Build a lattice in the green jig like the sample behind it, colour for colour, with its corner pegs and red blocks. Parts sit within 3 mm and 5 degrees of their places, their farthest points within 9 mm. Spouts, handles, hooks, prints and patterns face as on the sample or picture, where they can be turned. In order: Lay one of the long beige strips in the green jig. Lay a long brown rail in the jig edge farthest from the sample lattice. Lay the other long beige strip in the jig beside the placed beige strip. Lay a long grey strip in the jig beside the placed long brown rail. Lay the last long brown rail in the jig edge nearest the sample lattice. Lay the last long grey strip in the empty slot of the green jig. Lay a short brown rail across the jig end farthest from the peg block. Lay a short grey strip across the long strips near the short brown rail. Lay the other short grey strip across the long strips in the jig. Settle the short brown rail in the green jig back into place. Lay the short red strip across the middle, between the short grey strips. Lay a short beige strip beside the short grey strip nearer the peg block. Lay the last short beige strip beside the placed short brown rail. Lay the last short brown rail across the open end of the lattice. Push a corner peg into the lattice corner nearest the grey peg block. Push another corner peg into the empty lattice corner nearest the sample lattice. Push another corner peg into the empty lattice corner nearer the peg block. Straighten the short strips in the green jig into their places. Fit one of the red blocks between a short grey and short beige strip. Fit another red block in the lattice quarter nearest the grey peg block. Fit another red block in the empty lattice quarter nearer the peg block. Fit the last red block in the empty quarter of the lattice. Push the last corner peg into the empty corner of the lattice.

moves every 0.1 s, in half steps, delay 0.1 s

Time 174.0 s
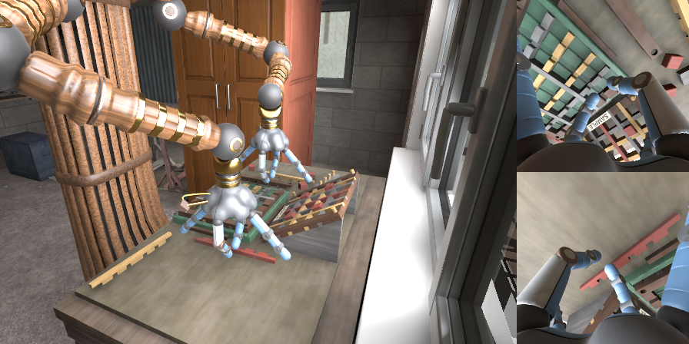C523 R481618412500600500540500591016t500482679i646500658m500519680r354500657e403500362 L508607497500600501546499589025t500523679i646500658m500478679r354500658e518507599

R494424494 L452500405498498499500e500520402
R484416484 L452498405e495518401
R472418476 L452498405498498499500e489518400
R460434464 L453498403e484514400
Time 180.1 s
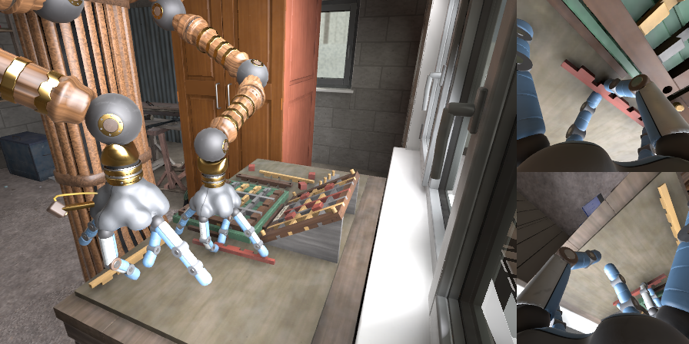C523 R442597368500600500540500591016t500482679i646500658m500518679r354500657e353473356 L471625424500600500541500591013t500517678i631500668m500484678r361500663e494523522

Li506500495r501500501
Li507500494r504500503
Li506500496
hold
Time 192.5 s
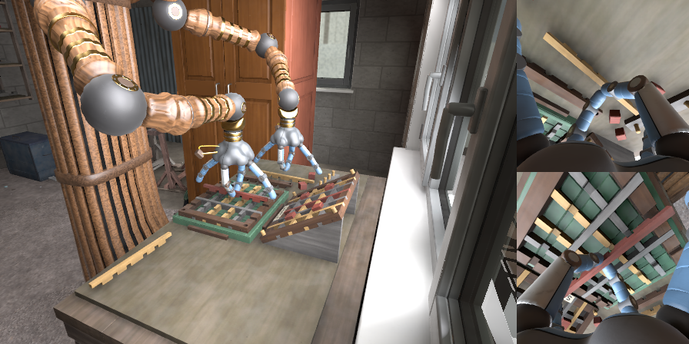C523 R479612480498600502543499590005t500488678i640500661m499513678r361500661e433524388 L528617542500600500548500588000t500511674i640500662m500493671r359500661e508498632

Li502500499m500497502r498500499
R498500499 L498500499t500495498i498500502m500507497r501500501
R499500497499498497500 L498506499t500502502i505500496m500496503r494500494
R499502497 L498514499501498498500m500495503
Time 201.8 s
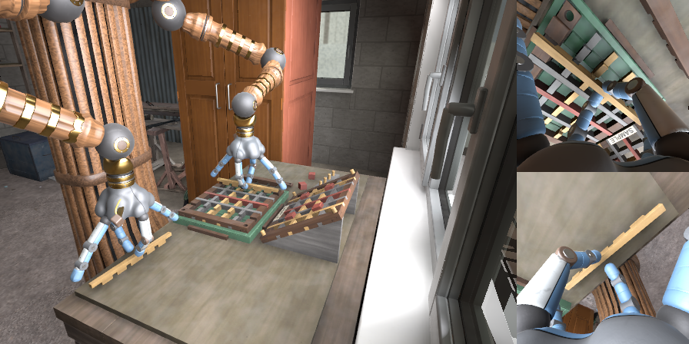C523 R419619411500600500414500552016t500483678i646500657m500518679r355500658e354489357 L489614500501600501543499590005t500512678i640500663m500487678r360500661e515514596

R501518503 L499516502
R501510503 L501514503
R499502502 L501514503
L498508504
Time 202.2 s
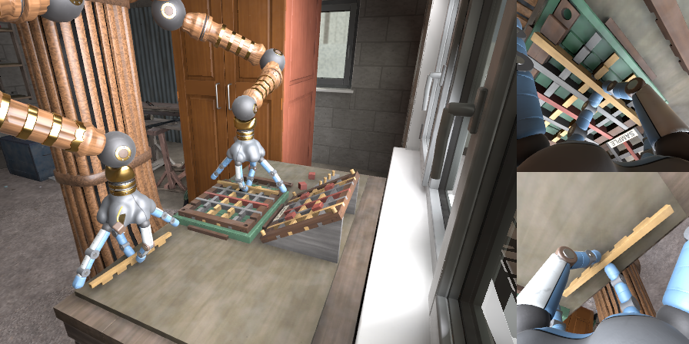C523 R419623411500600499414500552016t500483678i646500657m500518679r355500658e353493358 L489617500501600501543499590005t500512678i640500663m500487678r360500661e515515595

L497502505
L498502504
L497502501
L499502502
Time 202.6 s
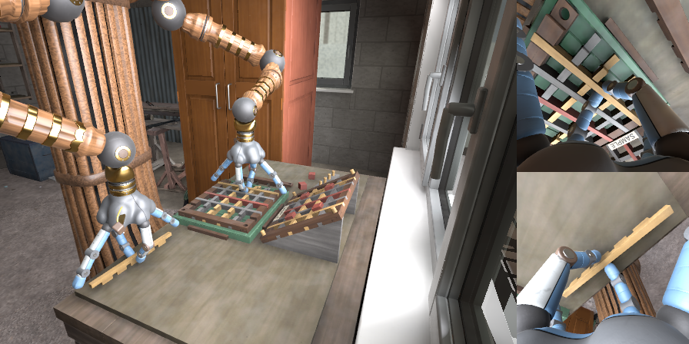C523 R419623411500600499414500552016t500483678i646500657m500518679r355500658e353493358 L489618500501600501543499590005t500512678i640500663m500487678r360500661e515516595

L499504502
hold
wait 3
R500498504
hold
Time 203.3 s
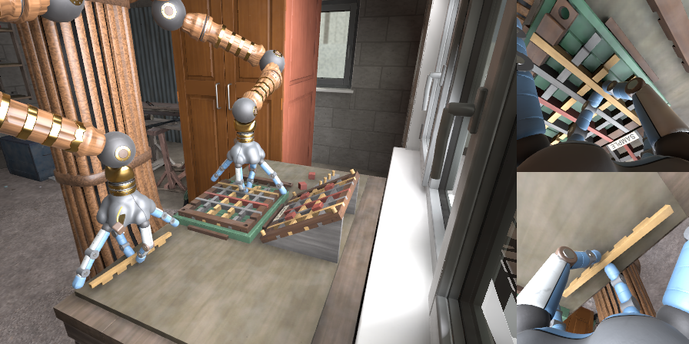C523 R419623411500600499414500552016t500483678i646500657m500518679r355500658e353493358 L489619500501600501543499590005t500512678i640500663m500488678r360500661e514516595

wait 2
Rt500504501m500495500
hold
Rt500505500m500494500
Rt500504499m500499499
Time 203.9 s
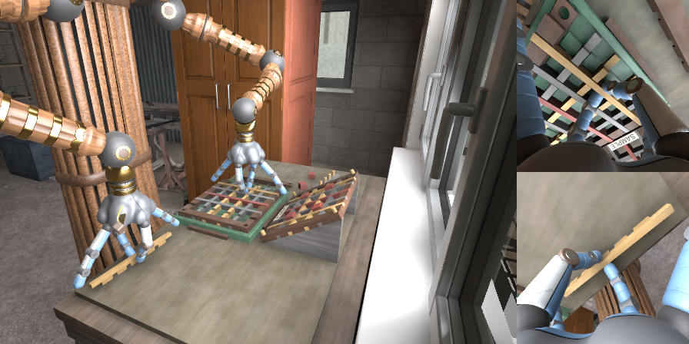C523 R419623412500600499414500552010t500486680i646500657m500515680r355500658e353493358 L489619500501600501543499590005t500512678i640500663m500488678r360500661e514516595

Rt500510494i499500502m500486491r503500502
Rt500519488i496500503m500472481r508500506
Rt500524482i492500506m500463472r508500506
R501498503t500523483i492500506m500464473r508500506
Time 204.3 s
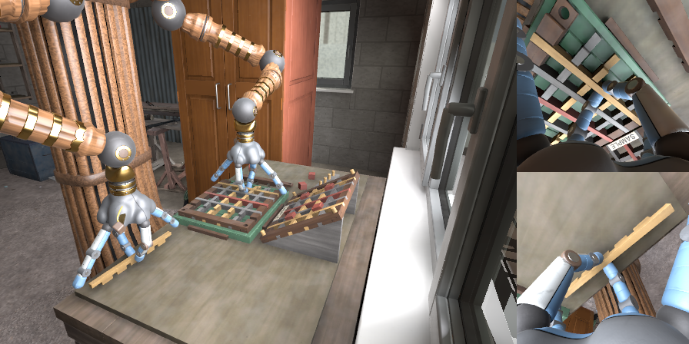C523 R419623412500600499414500552006t500488678i645500659m500514679r358500661e353493358 L489619500501600501543499590005t500512678i640500663m500488678r360500661e514516595

Rt500523484i492500506r508500506
Ri492500506r508500505
Ri492500505r508500505
Ri492500505r508500505
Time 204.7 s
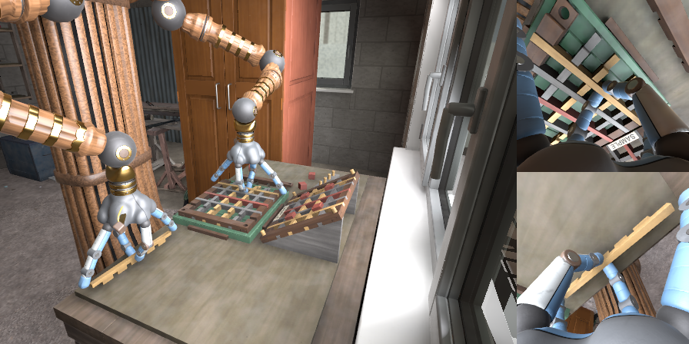C523 R419623412500600499414500552005t500489678i634500666m500513678r368500668e353493358 L489619500501600501543499590005t500512678i640500663m500488678r360500661e514516595

Ri492500505r508500505
Ri506500495r491500493
Ri505500495r489500492
Rr488500491
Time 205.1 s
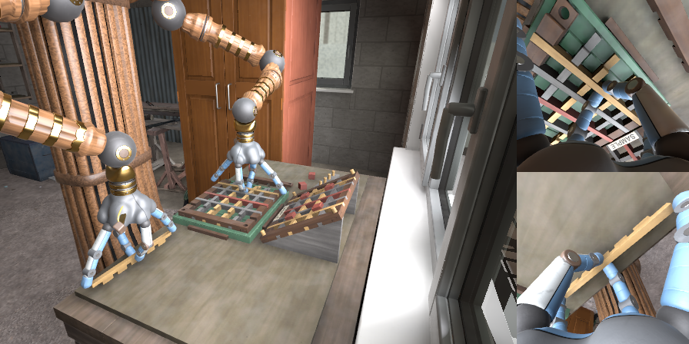C523 R419623412500600499414500552005t500489678i633500666m500513678r365500665e353493358 L489619500501600501543499590005t500512678i640500663m500488678r360500661e514516595

Ri506500495
Ri506500496r499500499
hold
Ri502500498
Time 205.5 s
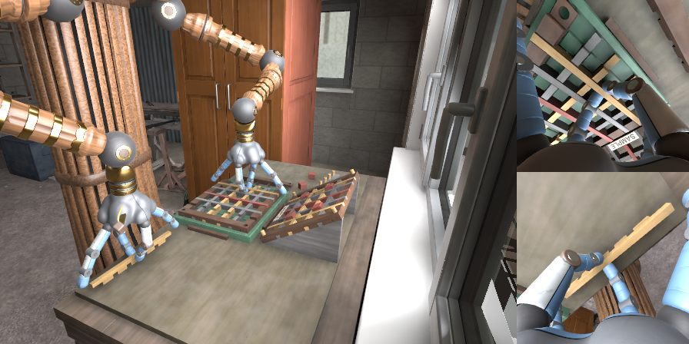C523 R419623412500600499414500552005t500489678i639500661m500513678r360500661e353493358 L489619500501600501543499590005t500512678i640500663m500488678r360500661e514516595

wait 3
Lt500488493i499500501m500518489
Lt500501500i500499500m500501500
Li500500499m500499500
Lt500501500m500498500
L500504504t500501500i501500499m500498500
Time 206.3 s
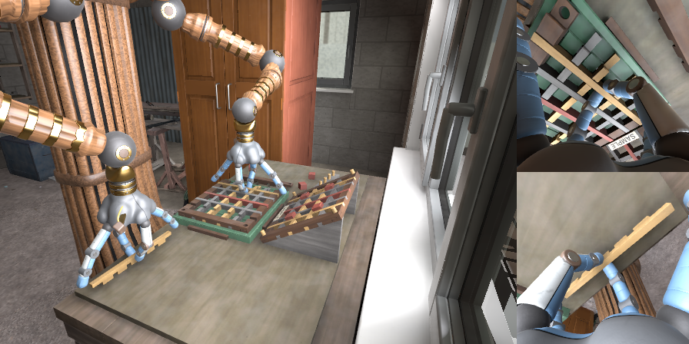C523 R419623412500600499414500552005t500489678i638500661m500513678r360500661e353493358 L489619500501600501543499590008t500514678i638499665m500487678r360500661e514516595

Lt500502500i504500497m500498500
Lm500498500
Lt500502500m500498500
R499490502 L499494502
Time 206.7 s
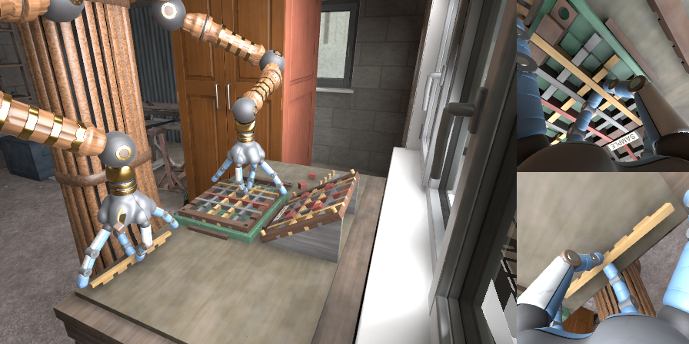C523 R419623412500600499414500552005t500489678i638500661m500513678r360500661e353493358 L489619500501600501543499590009t500515678i639500663m500486677r360500661e514516596

R498476504500504500500 L499478502m500497501
R505460507500512500500 L502466508
R512448516500524500500 L507464520i502500498r498500499
R522448526500532500500e495514504 L517470539t500501501i504500497r496500497
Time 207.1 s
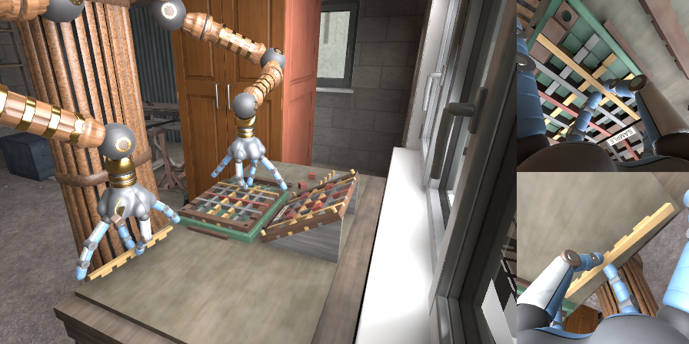C523 R420617412500600500418500557005t500489678i638500661m500513678r360500661e352491358 L489614501501600501543499590013t500516678i640500663m500483678r360500661e515514597

R533458536500536500500 L530480565i505500496m500499501r496500497
R540472543500538500500 L539490586499502502500t500501501r497500498e494462586
R546482546500538500500 L545498596e487460593
R546492548500536500500 L547506592i502500498e480468590
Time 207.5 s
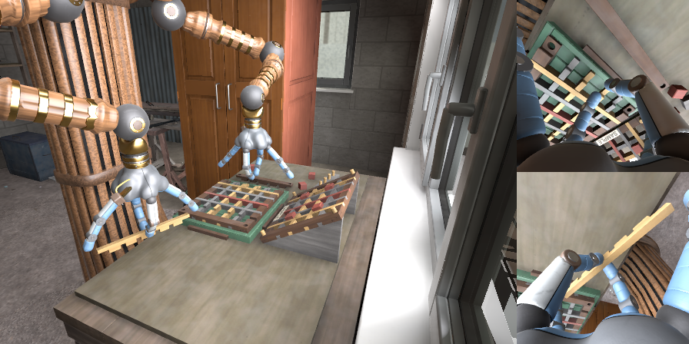C523 R429609421500600500440500580005t500489678i638500661m500513678r360500661e354500360 L498610519500600500544500590016t500517679i644500660m500482679r354500658e514505616

R546498548498536499500 L540514584e477478574
R546500546498536499500 L530522562500500500500i503500497e482488549
R546500546500538500500 L515530536
R546500546500538500500 L504524514r500500499
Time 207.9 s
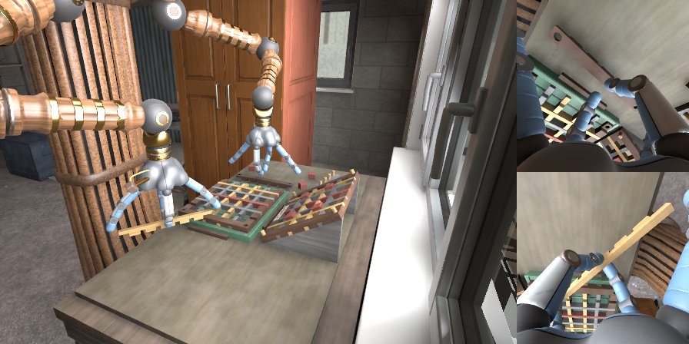C523 R440608431499600500465500594005t500489678i638500661m500513678r360500661e363516364 L505615532500600500544500590016t500518679i643500660m500482679r354500658e509503628

R547500547500536500500 L500512504
R547498547498536499500 Lr499500499
R546498546498536499500e546568541
R545500547500536500500
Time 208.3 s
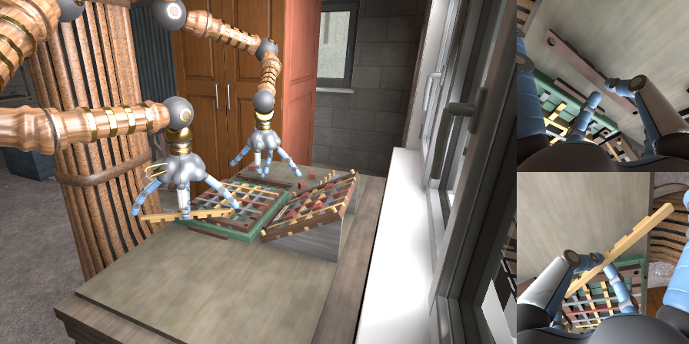C523 R449608440499600500490500599005t500489678i638500661m500513678r360500661e371527370 L505617533500600500544500590016t500518679i643500660m500482679r354500657e509504628

R545500547500536500500 L497498501
R546500548499536497500
R547500547499538497500
R546502546498538499500
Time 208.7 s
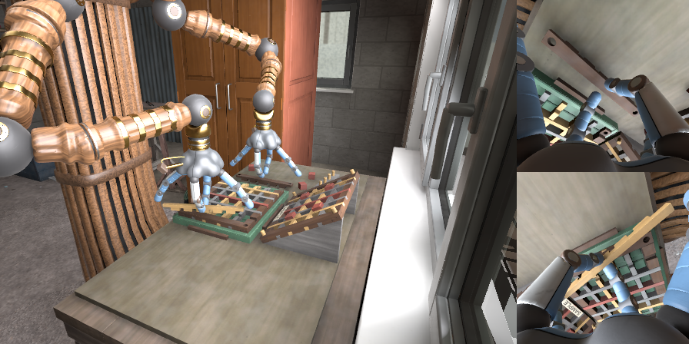C523 R459609450499600500518500598005t500489678i638500661m500513678r360500661e381540380 L505617533500600500544500590016t500518679i643500660m500482679r354500657e509504628

R544508545500536500500
R536512538501528498500
R522518526499516497500
R511516513499506497500
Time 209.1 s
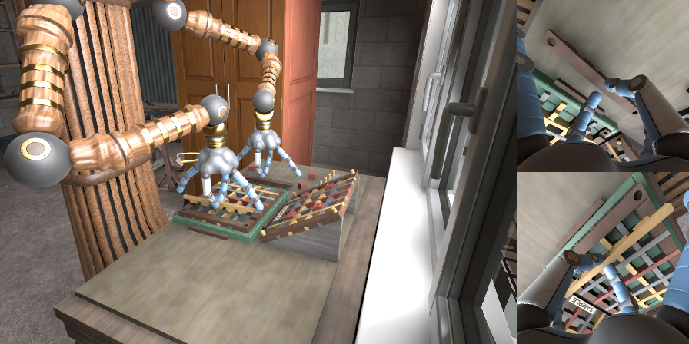C523 R468611459498600501542500591005t500489678i638500661m500513678r360500661e390551391 L505617533500600500544500590016t500518679i643500660m500482679r354500657e509504628

R503506504
hold
R498498499
hold
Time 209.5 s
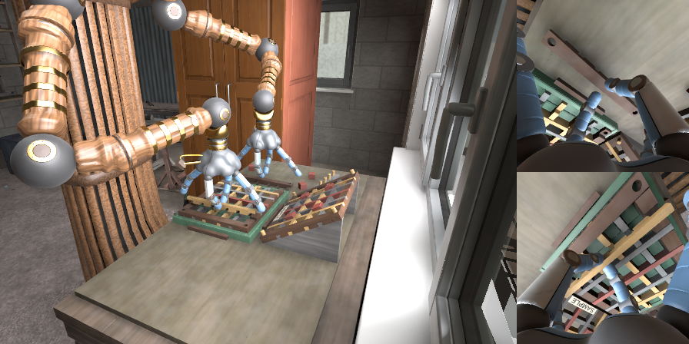C523 R469612460499600501543500590005t500489678i638500661m500513678r360500661e391552393 L505617533500600500544500590016t500518679i643500660m500482679r354500657e509504628

hold
hold
R496500498 L498498499
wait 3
Lt500506500m500495500
Lm500494500
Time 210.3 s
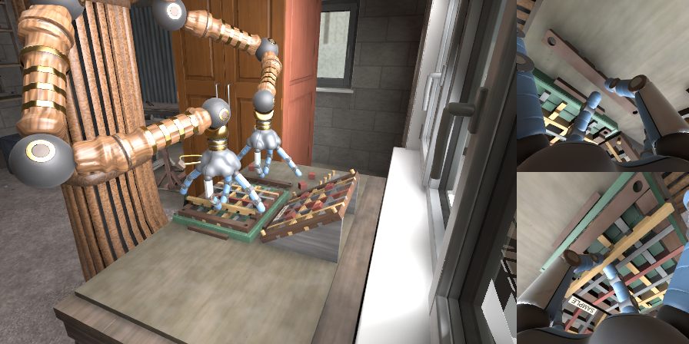C523 R469613460499600501543500590005t500489678i638500661m500513678r360500661e391552393 L505617533500600500544500590016t500518679i643500660m500482679r354500657e509504628

Lt500505500
hold
hold
hold
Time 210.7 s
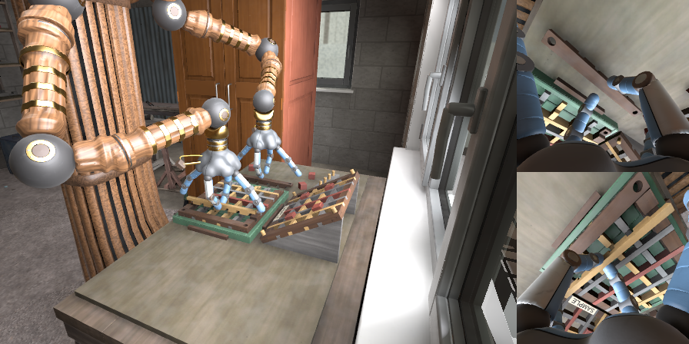C523 R469613460499600501543500590005t500489678i638500661m500513678r360500661e391552393 L505617533500600500544500590028t500524679i643500660m500476679r354500657e509504628

R498498499500502500500 L498504499
R500498496503504499500 L498512499
R500504496503504499500 L500516500
R498514499 L500520500
R497520501 L498522499
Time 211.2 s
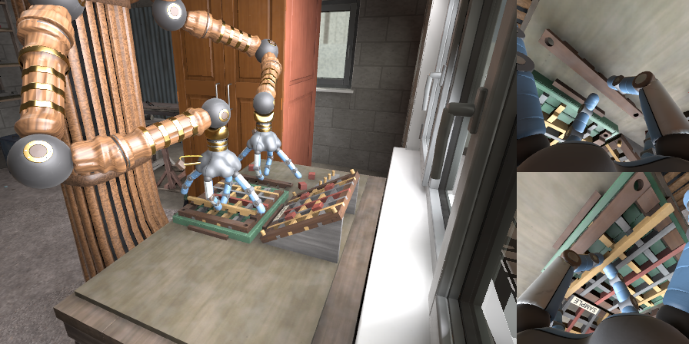C523 R470613459500600502545499589005t500489678i638500661m500513678r360500661e389552393 L505619533500600500544500590028t500524679i643500660m500476679r354500657e509505627

R497518501 L498520499
R498512499 L497512501
R498510499 L497504501
R498506499
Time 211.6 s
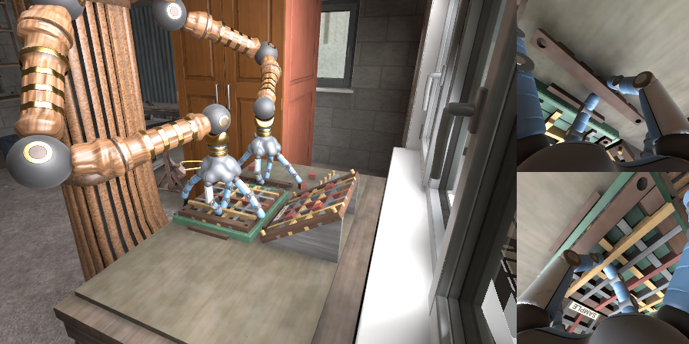C523 R470617459499600502545499589005t500489678i638500661m500513678r360500661e389553393 L505623532500600500544500590028t500524679i643500660m500476679r354500657e508508626

R497504501
hold
R498500499
R498502499
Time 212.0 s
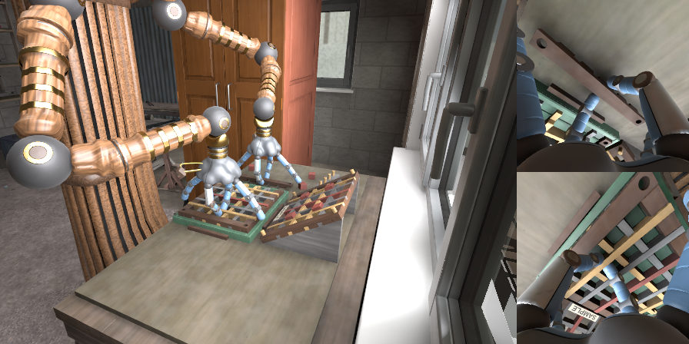C523 R470618459499600502545499589005t500489678i638500661m500513678r360500661e389553393 L505623532500600500544500590028t500524679i643500660m500476679r354500657e508508626

R498504499
R498504499
R498504499
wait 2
Rt500512493i501500500m500481488 Lt500494500i503500498m500505500
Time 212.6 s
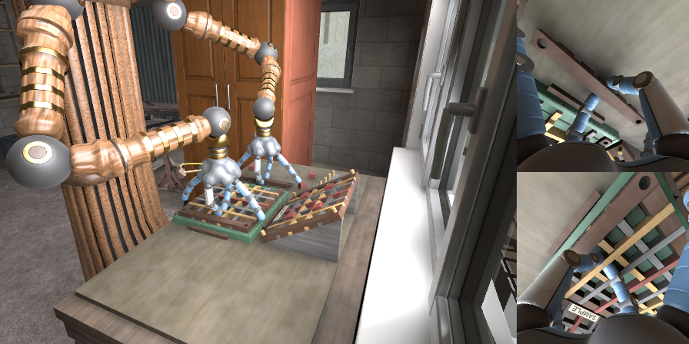C523 R470619459500600502545499589005t500489678i638500661m501513678r360500661e388553393 L505623533500600500544500590028t500524679i643500660m500476679r354500657e508508626

Rt500501500i500501500m500499500
Rt500499500i499500500m500501500 Lt500494500m500505500
Rt500499500m500501500 Lt500498499m500502499
Rt500498499m500502499 Lt500490494i497500503m500516491r504500503
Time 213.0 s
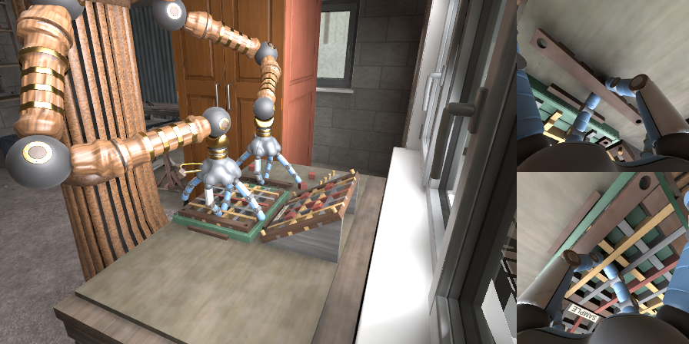C523 R470618459500600502545499589008t500487679i638500661m501515679r360500661e388553393 L505623533500600500544500590021t500519680i645500658m500479680r354500657e508508626

Ri502500499 Lt500481487i493500506m500529481r507500506
Rt500498500 Lt500475483i492500506m500536474r508500506
Lt500476484i492500506r508500506
R497494501m500501501e499506506 Lt500477485i492500506r508500506
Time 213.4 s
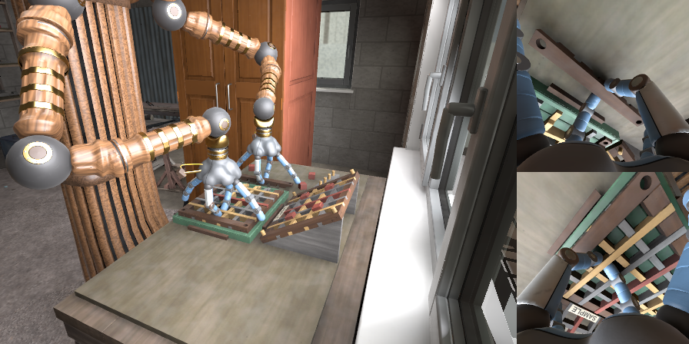C523 R470619459500600502545499589010t500486677i639500661m501516678r360500661e388553393 L505623532500600500544500590017t500517678i638500664m500480678r361500663e508508626

R497484501t500498500e502504505 Li492500505r508500505
R499476502t500499500e507500499 Li492500505r508500505
R497472501i503500499r498500499 Li492500505r508500505
R497478501t500499501i501500500m499500500r496500498 Li492500505r508500505
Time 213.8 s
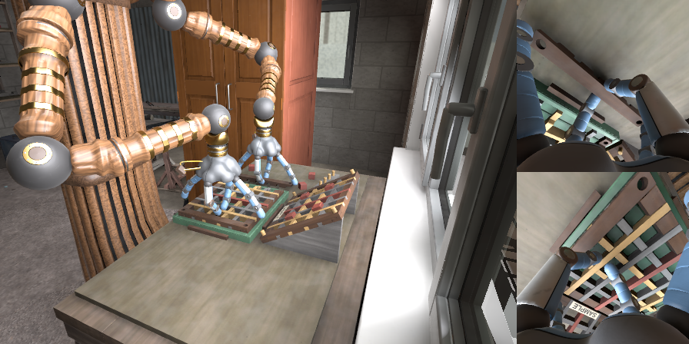C523 R470616459500600502545498589013t500484678i639500661m501517679r360500661e388553394 L505623532500600500544500590017t500517678i630500669m500481678r370500669e508508626

Ri501500501r496500498
Rt500499501i502500500r497500498 Li492500505r508500505
Ri503500498
Ri503500497
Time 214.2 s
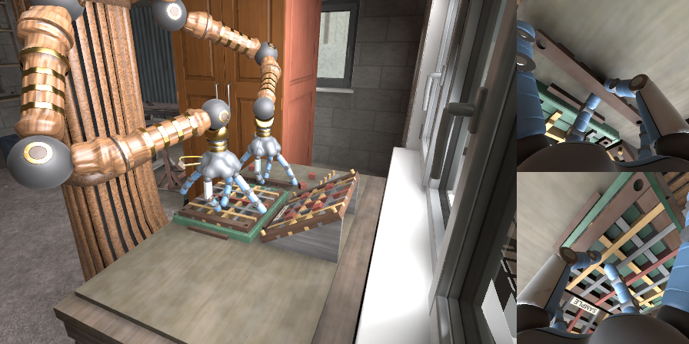C523 R470613459500600502545499589014t500483679i643500660m500517679r355500659e389553393 L505623532500600500544500590017t500517678i629500670m500481678r370500670e508508626

Li509500493r491500493
Ri505500496 Li511500492r489500492
Ri505500496 Li512500491r488500491
hold
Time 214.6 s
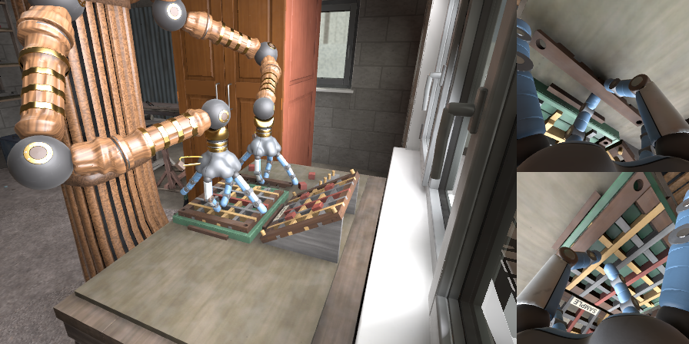C523 R470613459500600502545499589014t500483679i642500661m500517679r354500658e389553393 L505623532500600500544500590017t500517678i637500664m500481678r362500664e508508626

Ri503500497 Li501500499r499500499
Li498500501r502500502
Li498500502
hold
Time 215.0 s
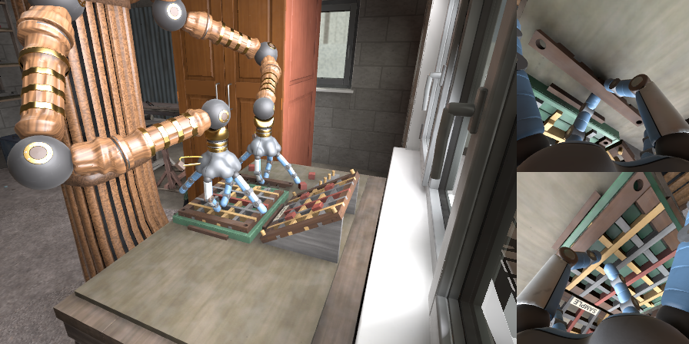C523 R470613459499600502545499589014t500483679i645500658m500517679r354500658e389553393 L505623532500600500544500590017t500517678i640500662m500481678r359500661e508508626

hold
hold
R496486495t500494500m500506500 L498482499
R492476486t500492500m500508500 L497464496
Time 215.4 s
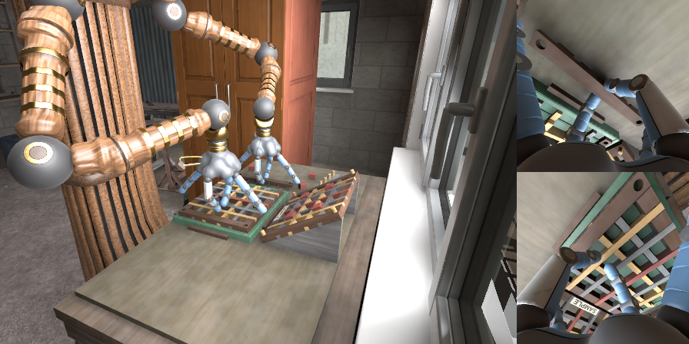C523 R469613459499600502545499589015t500483679i646500657m500517679r354500658e389553393 L505623532500600500544500590017t500517678i639500663m500481678r360500663e508507627

R481474464t500494500 L491448488
R471476445 L483438472
R463484427 L473448451e522488460
R457492417500502500500 L462468433e525506434
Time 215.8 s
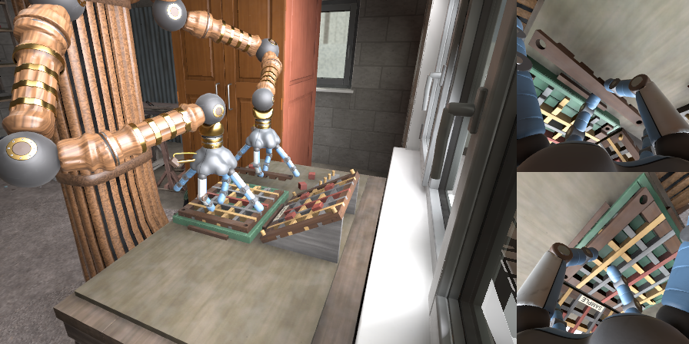C523 R466608452500600502545499589029t500476679i646500657m500524679r354500658e384550388 L504613530500600500544500590017t500517678i639500663m500481678r361500663e510504626

R457498412 L457490424e521524425
R457498412497500501500 L462504429500498500500e515530428
R456498414 L472516452
R457500417 L486520476
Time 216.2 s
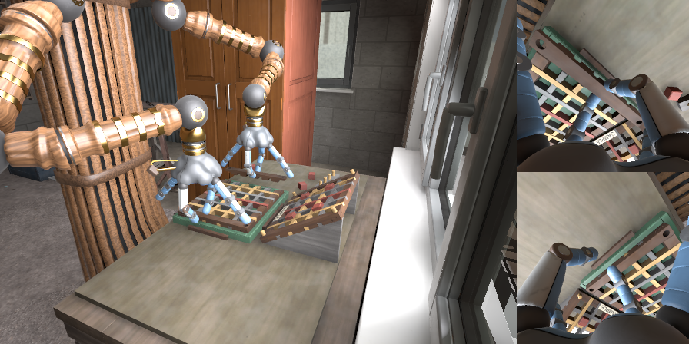C523 R456607431500600501545499589029t500476679i646500657m500525679r354500658e363539379 L495610513500600500543500590017t500517678i639500663m500481678r360500663e515508609

R462504424 L493514492
R465508435
R474512456
R486514476e483498502
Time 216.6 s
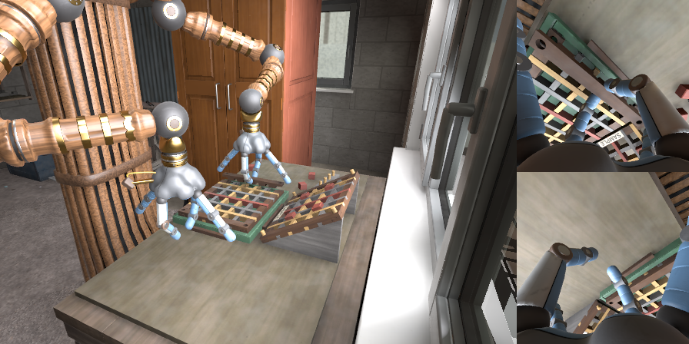C523 R449608416500600501545500589030t500476679i646500657m500525679r354500658e353533376 L494613510500600500543500590017t500517678i639500663m500481678r360500663e515510607

R494510490
hold
hold
hold
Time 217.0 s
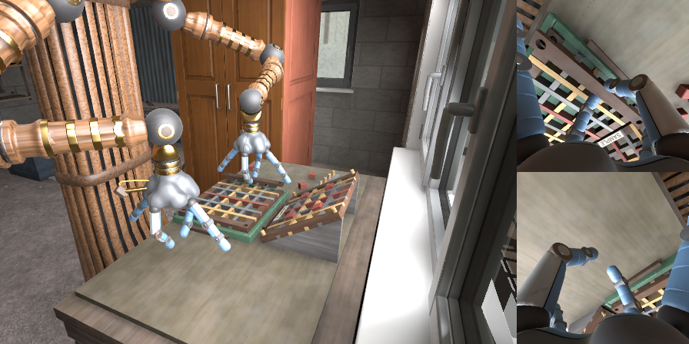C523 R447611412500600500545500589030t500476679i646500657m500525679r354500658e349532376 L494613510500600500543500590017t500517678i639500663m500481678r360500663e515510607

hold
hold
R500498504 L500498504
hold
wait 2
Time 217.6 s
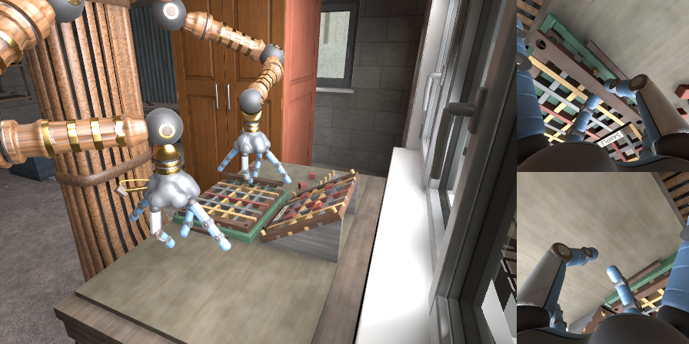C523 R447611412500600500545500589030t500476679i646500657m500525679r354500658e350532376 L494613511500600500543500590017t500517678i639500663m500481678r360500663e515510608

L499502502497502501500
L499504502496502503500
L498508504
L498514504
L499516502
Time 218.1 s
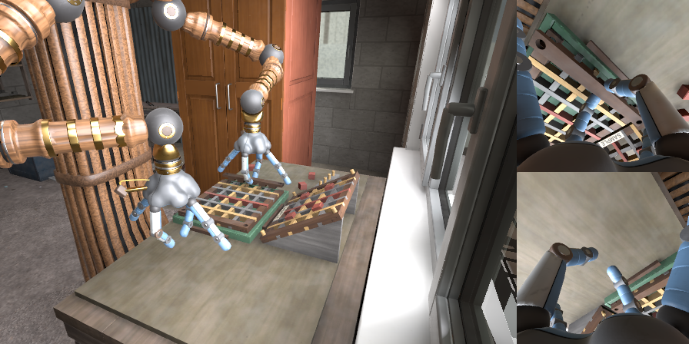C523 R447611412500600500545500589030t500476679i646500657m500525679r354500658e350532376 L494614511499600499544502590017t500517678i639500663m500481678r360500663e514511609

R499498502 L499514502
L499510502
L499508502
hold
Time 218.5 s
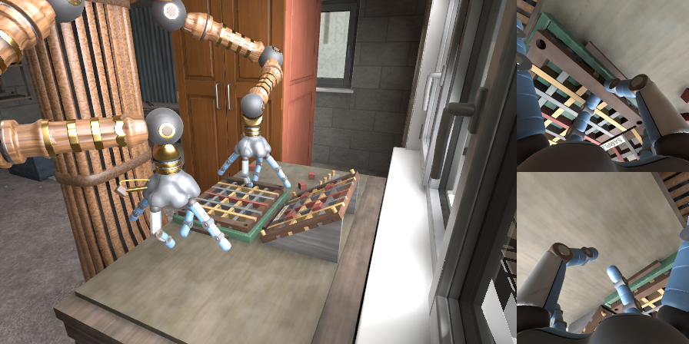C523 R447611412500600500545500589030t500476679i646500657m500525679r354500658e350532376 L494617511499600499544502590017t500517678i639500663m500481678r360500663e513513608

L498504504
L498504504
L499504502
L499506502
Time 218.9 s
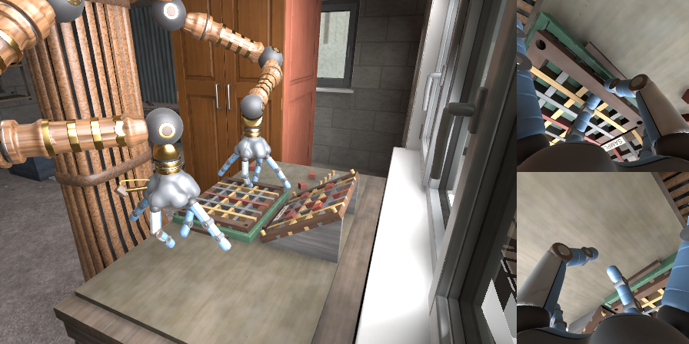C523 R447611412500600500545500589030t500476679i646500657m500525679r354500658e350532376 L494618511499600499544502590017t500517678i639500663m499481678r360500663e513513608

L499506502
hold
hold
hold
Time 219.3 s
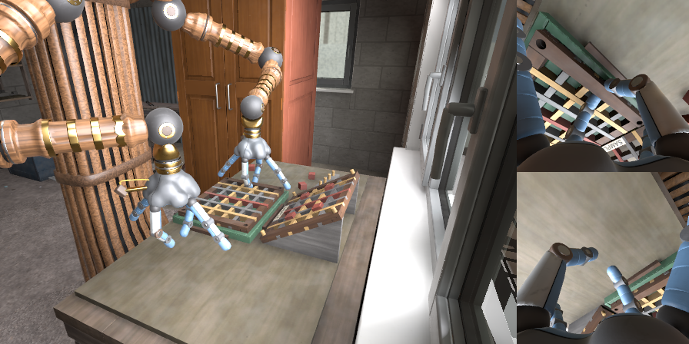C523 R447611413500600500545500589030t500476679i646500657m500525679r354500658e350532376 L494619511499600499544502590017t500517678i639500663m499481678r360500663e513513608

Lt500481488m500529481
Lt500493496m500512494
Lt500501500m500499500
Lt500501500
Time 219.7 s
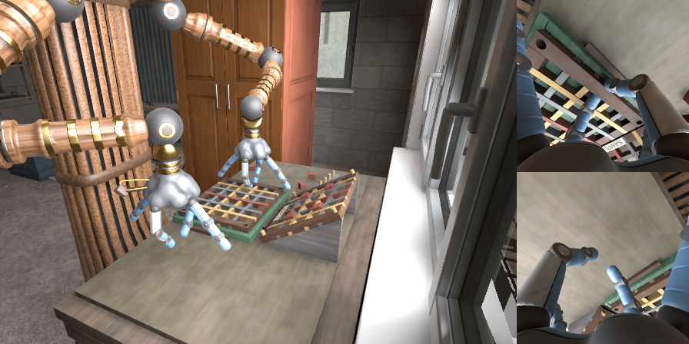C523 R447611412500600500545500589030t500476679i646500657m500525679r354500658e350532376 L494619511499600499544502590020t500518678i639500663m499479678r360500663e513513608

Lt500502500m500499500
Lt500502500m500499500
hold
L501492503m500498500
L500482504
L499474502
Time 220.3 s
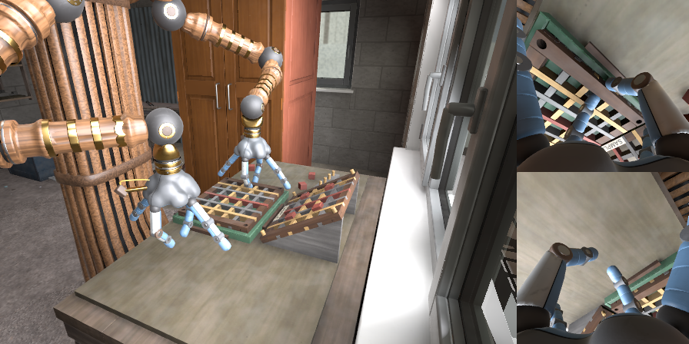C523 R447611412500600500545500589030t500476679i646500657m500525679r354500658e350533376 L494618511499600499544502590023t500520678i639500663m499477678r361500663e513513608

L499474502
L499484502t500502500i503500498r497500498
R499498502 Lt500502501i505500496r496500496
Lt500502501i505500496r496500496
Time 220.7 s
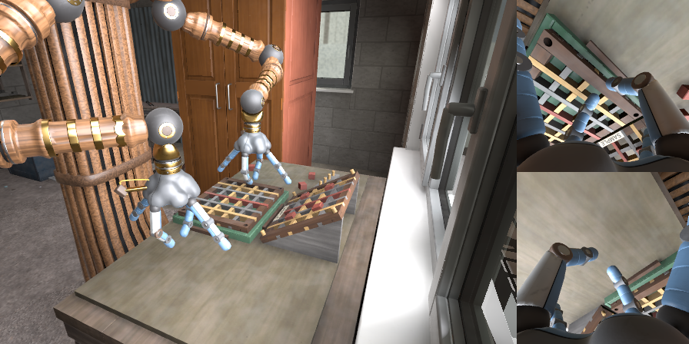C523 R447611412500600500545500589030t500476679i646500657m500525679r354500658e350532376 L494613511499600499544502590025t500521678i641500662m499477678r358500661e514511609

Lr497500497
L498498504t500498500i502500498m501501500
L504488505500496500500t500495500m501504500
L514476508500490500500t500496500
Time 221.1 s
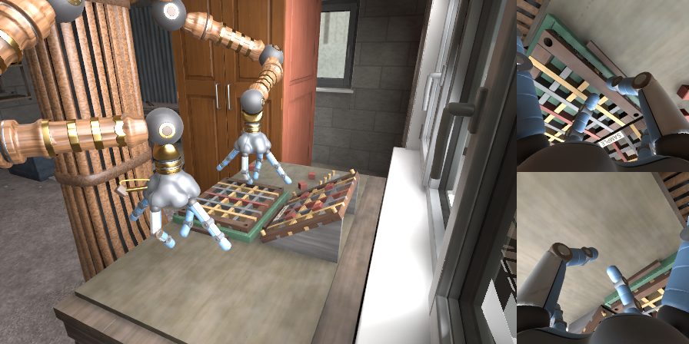C523 R447611412500600500545500589030t500476679i646500657m500525679r354500658e350532376 L494613511499600499543502590024t500521679i644500659m500478678r358500661e514511609

L539472517500480500500m500504500
L565478527500470500500t500496498i501500499m500506497r497500498e495484534
L584486535500466500500t500499500i503500498m500501500r496500497e493484537
L593494538500466500500t500497499i502500498m500503499r498500498e491488536
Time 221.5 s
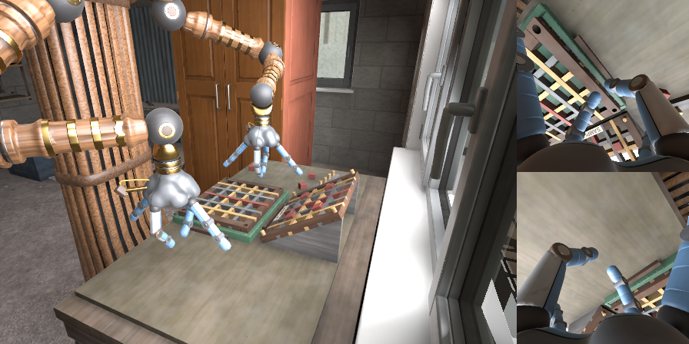C523 R447611412500600500545500589030t500476679i646500657m500525679r354500658e350532376 L505608515499600499527502596013t500516678i643500660m500483677r356500660e513508614

L595498539500466500500t500494496i499500501m500509495r502500502
L596498537501466498500t500502501i502500498m500499501r499500499
L596498537501468498500r497500497
L595498539501468498500
